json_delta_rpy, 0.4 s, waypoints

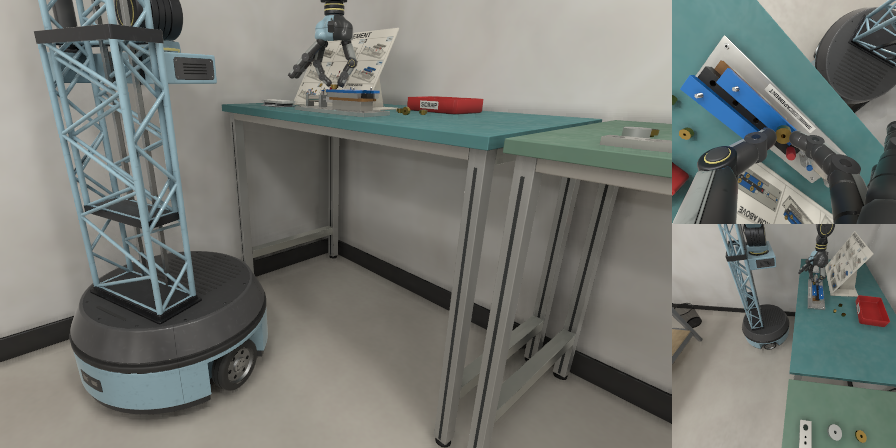R 382 -407 951, 1 0 -100, -37 93 0, 16, tips 0 -22 177, 30 126 155, 0 17 178, -30 126 155. Base. Camera -734 -1065 951, 81 47 -35, 50 -86 1

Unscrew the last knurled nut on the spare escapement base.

{"arm": {"position": {"x": 0.4, "y": -0.2, "z": -2.2}, "rotation": {"roll": 0.1, "pitch": -0.1, "yaw": -0.5}, "thumb": {"thumb_x": 0.0, "thumb_y": -0.6, "thumb_z": 0.2}, "index": {"index_x": 0.0, "index_y": -0.5, "index_z": 0.4}, "middle": {"middle_x": 0.0, "middle_y": -0.5, "middle_z": 0.3}, "ring": {"ring_x": 0.0, "ring_y": 0.2, "ring_z": 0.4}}, "base": {"forward": 0.0, "left": -0.1, "turn_left": 0.0}}
